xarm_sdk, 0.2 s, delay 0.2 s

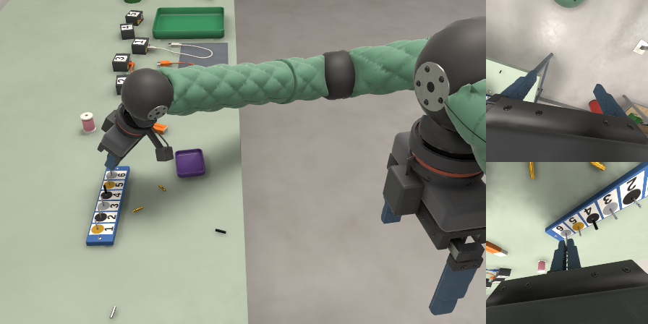R 986 -384 52, 42 -27 -87, 53 85 0, 4. L 630 118 284, 0 0 -100, 0 100 0, 110. Camera 864 421 686, -13 -76 -64, -98 17 0
right.set_servo_cartesian([986.2, -384.3, 51.9, 180.0, 29.9, 147.7])
right.set_gripper_position(33)
left.set_servo_cartesian([630.1, 117.8, 284.4, 179.9, -0.1, -180.0])
left.set_gripper_position(850)

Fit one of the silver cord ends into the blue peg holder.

right.set_servo_cartesian([986.3, -384.2, 42.3, 180.0, 29.9, 147.7])
right.set_gripper_position(1)
left.set_servo_cartesian([630.2, 118.0, 284.3, 180.0, -0.1, -180.0])
